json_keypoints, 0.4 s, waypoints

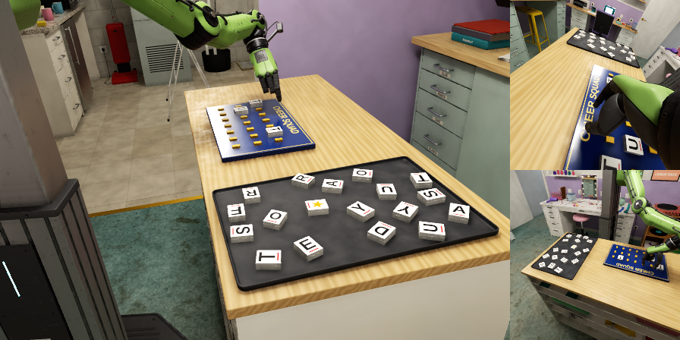R 411 -562 949, 5 -25 -97, -100 -4 -4, 20, tips 15 22 124, 15 72 126, 6 43 74, -10 40 66. Base. Camera -776 -497 1344, 88 2 -48, -2 -100 -7
{"arm": {"points": [405.7, -531.5, 1065.4, 431.6, -561.1, 950.3, 391.1, -562.6, 948.7], "thumb": [14.9, 22.2, 124.2], "index": [15.1, 72.1, 125.6], "middle": [5.8, 43.2, 74.3], "ring": [-10.3, 40.2, 65.9]}, "base": [0.0, 0.0, 0.000]}

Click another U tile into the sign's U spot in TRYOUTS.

{"arm": {"points": [405.1, -532.3, 1064.5, 430.9, -562.1, 949.3, 390.2, -563.2, 947.7], "thumb": [15.0, 22.2, 124.2], "index": [15.1, 72.0, 125.5], "middle": [5.7, 43.4, 74.6], "ring": [-10.3, 40.2, 66.0]}, "base": [-0.1, 0.0, -0.225]}
